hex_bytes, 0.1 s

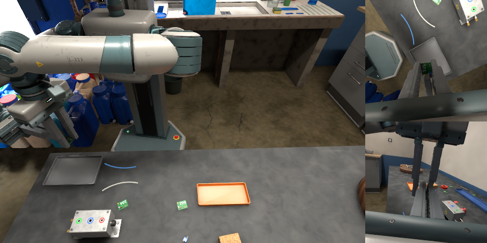R -357 420 365, 95 -1 -33, -33 0 -95, 4. L -331 439 363, 0 100 0, -33 0 -94, 24. Base. Camera 624, 0 71 70, 100 1 0

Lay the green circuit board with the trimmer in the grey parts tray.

800800800800800800FFF804800804800800800FFF800800800
